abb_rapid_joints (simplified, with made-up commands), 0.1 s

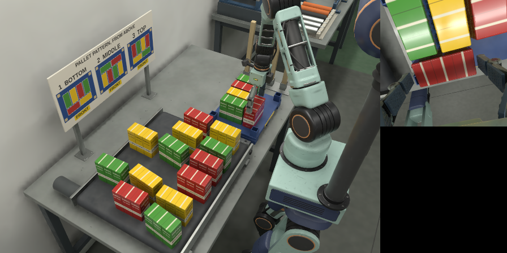R joints 37 37 -23 115 26 33 -72, 276 -363 81, 0 0 -100, -12 -99 0, 124. Torso joints 425. Base. Camera 56 843 1065, 29 -66 -69, -91 -41 0
MoveAbsJ [36.8,37.1,-23.3,115.1,26.3,33.0,-71.5], v10, fine, tool0;
g_MoveTo 123.7;
Set_torso [424.8];
Set_base [0.0,0.0,0.0];

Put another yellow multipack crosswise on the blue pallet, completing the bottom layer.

MoveAbsJ [31.9,31.3,-26.6,116.8,23.1,36.9,-66.5], v300, fine, tool0;
g_MoveTo 83.7;
Set_base [-0.1,-0.1,0.0];
